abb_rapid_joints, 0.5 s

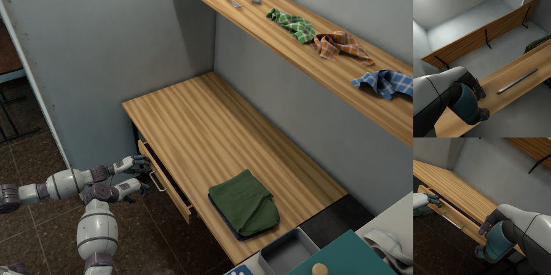R joints 80 44 -75 118 16 -71 70, 721 -70 904, 27 3 -96, 96 12 27, 30, tips 21 33 153, 30 83 154, 6 83 155. L joints 35 12 -8 77 -23 10 35, 869 204 745, 83 -15 -53, -52 11 -85, 30, tips 22 -33 153, 29 -82 155, 5 -84 155. Torso joints 471. Base. Camera 482 -986 2212, 39 59 -71, 85 -53 2
T_ROB_R: MoveAbsJ [80.2,43.6,-74.8,118.2,16.2,-71.4,70.5], vmax, fine, tool0;
T_ROB_R: g_MoveTo 29.8;
T_ROB_R: Set_thumb [21.4,33.1,153.1];
T_ROB_R: Set_index [29.9,83.3,154.3];
T_ROB_R: Set_middle [6.0,83.3,154.6];
T_ROB_L: MoveAbsJ [35.4,11.8,-8.3,77.2,-22.6,9.5,35.0], vmax, fine, tool0;
T_ROB_L: g_MoveTo 30.0;
T_ROB_L: Set_thumb [21.5,-32.7,153.5];
T_ROB_L: Set_index [29.3,-82.3,154.8];
T_ROB_L: Set_middle [5.1,-83.9,154.9];
Set_torso [471.1];
Set_base [0.0,0.0,0.0];

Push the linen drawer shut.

T_ROB_R: MoveAbsJ [80.2,43.7,-74.7,118.1,16.3,-71.4,70.5], vmax, fine, tool0;
T_ROB_R: g_MoveTo 29.7;
T_ROB_R: Set_thumb [21.4,33.6,153.1];
T_ROB_R: Set_index [29.9,83.4,154.3];
T_ROB_R: Set_middle [5.7,82.5,154.1];
T_ROB_L: MoveAbsJ [36.8,10.7,-7.4,74.8,-22.8,10.9,34.2], vmax, fine, tool0;
T_ROB_L: g_MoveTo 30.7;
T_ROB_L: Set_thumb [21.6,-32.5,153.5];
T_ROB_L: Set_index [29.7,-81.7,154.4];
T_ROB_L: Set_middle [6.1,-84.4,154.9];
Set_base [0.1,0.0,0.0];
